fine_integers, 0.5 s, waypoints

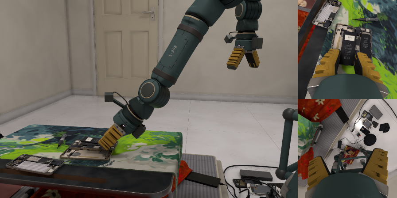R 464 20 585, 0 0 -100, 0 -100 0, 87. L 551 515 396, 45 53 -72, 76 -65 0, 33. Camera -87 811 671, 80 -56 -22, -57 -82 0
46434,2019,58534,-31412,5,-11,8701,55130,51533,39557,-24058,-11154,-9767,3305

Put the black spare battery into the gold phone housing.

46433,2010,58531,-31413,4,-9,8699,56405,52859,39214,-23881,-11164,-9899,482
